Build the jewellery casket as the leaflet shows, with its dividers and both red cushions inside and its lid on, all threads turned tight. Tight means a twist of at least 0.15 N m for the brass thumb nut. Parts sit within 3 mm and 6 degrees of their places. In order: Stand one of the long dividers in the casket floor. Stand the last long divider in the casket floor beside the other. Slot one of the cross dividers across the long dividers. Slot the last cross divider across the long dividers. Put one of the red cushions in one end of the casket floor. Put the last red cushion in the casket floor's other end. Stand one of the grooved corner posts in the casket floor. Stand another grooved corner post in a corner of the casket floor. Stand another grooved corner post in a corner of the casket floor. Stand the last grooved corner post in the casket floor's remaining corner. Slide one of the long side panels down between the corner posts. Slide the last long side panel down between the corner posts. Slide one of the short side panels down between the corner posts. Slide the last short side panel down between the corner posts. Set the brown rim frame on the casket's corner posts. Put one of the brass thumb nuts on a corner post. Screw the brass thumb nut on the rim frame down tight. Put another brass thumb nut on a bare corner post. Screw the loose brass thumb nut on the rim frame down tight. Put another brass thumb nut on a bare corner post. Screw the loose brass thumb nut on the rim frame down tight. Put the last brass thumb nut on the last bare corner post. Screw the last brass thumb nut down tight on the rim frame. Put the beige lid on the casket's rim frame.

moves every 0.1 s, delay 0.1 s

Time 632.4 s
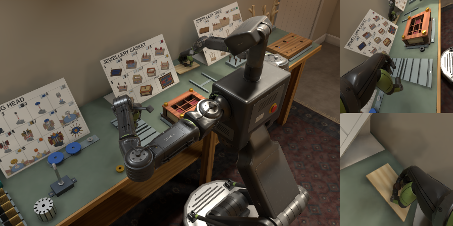C542 R517778669500600500416500554008t517529607i518561608m507544567r491540560l479539554e594715609 L457745502500600500484500401016t517475607i518431607m506457574r490459566l479461560e471700406

R501459500e510477506
R503452497t500503497m500500497r499501498l500501498e514475506
R506449494499499500500i502491496e517472505
R513456485t500502497m500501498e529474504
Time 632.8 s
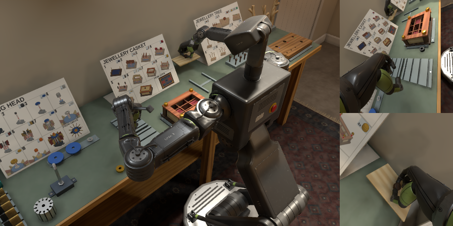C542 R519758668500600500416500554008t518529607i518561608m507544564r490541557l479540552e600705611 L457745502500600500484500401016t517475607i518431607m506457574r490459566l479461560e471700406

R523470473t499502498m500501498r500501499l500501499e544481503
R532484464500499500500m500501499e552486501
R535494460r500501499l500501499e553490497
R536499458r500501499
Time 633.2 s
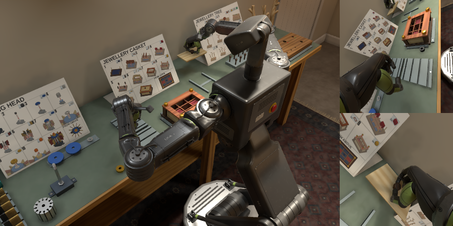C542 R530751655500600501415500553009t517529607i519561608m507545563r490542557l478541551e621698612 L457745502500600500484500401016t517475607i518431607m506457574r490459566l479461560e471700406

R535501457499499500500
R531502455
R524502452498499500500
R512502449
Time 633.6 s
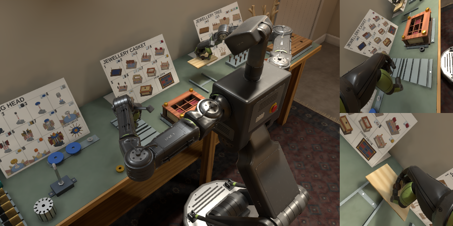C542 R544751633499600500415499552009t517529607i519561608m507545563r490542556l478542551e639698607 L457745502500600500484500401016t517475607i518431607m506457574r490459566l479461560e470700406

R499502447499499500500
R488501447e493498504
R481501448499499499500e481497508
R478501450e473497510
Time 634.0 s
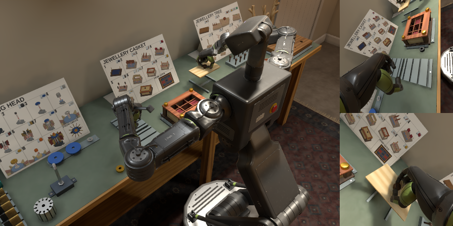C542 R540751613499600500414500552009t517529607i519561608m507545563r490542556l478542551e638698607 L457745502500600500484500401016t517475607i518431607m506457574r490459566l479461560e470700406

R477501450499499500500e468499511
R477500450499498500500e463499510
R478501450e458499509
R478501450e453499508
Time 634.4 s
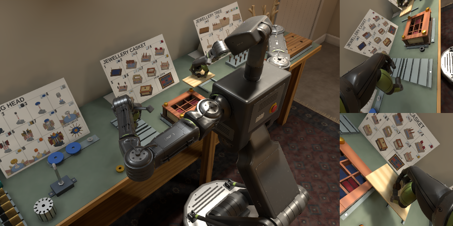C542 R530751592500600499414500550009t517529607i519561608m507545563r490542556l478542551e622698611 L457745502500600500484500401016t517475607i518431607m506457574r490459566l479461560e470700406

R478501450
R478500450500499500500
R478500450
R481503453500499500500e445500492
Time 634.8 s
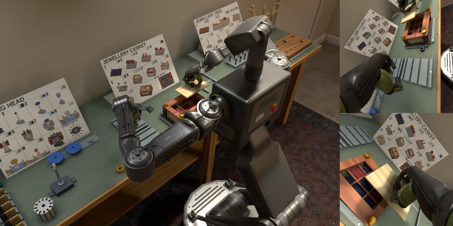C542 R521751570500600499413500550009t517529607i519561608m507545563r490542556l478542551e599699611 L457745502500600500484500401016t517475607i518431607m506457574r490459566l479461560e470700406

R484507460e452503489
R489512473499499500500e468506490
R496516488e485508495 Le501499500
R500514498
